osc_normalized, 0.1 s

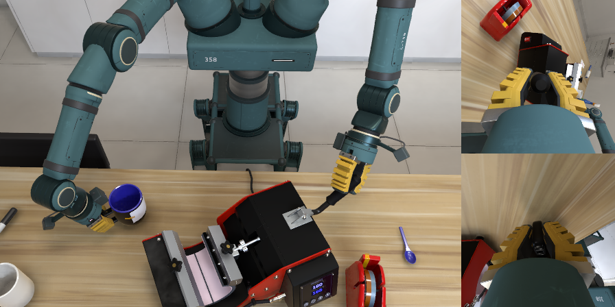R 647 -373 812, -17 26 -95, -83 -56 0, 13. L 648 197 989, 68 -29 -67, 32 -71 63, 18. Camera 1109 -41 1735, -59 -1 -81, -2 100 0

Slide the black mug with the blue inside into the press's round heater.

[-0.013, 0.018, 0.056, -0.027, -0.028, 0.028, 0.86, 0.000, 0.000, 0.000, 0.000, 0.000, 0.000, 0.91]
